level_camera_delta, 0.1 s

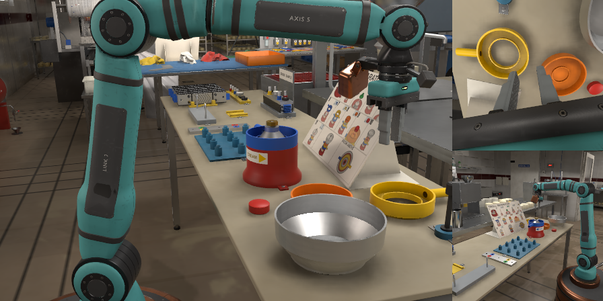R 338 268 916, 0 100 0, -82 0 -57, 28. Camera 445, -1 30 95, 100 3 0

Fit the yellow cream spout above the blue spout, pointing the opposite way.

R498513504500504500500
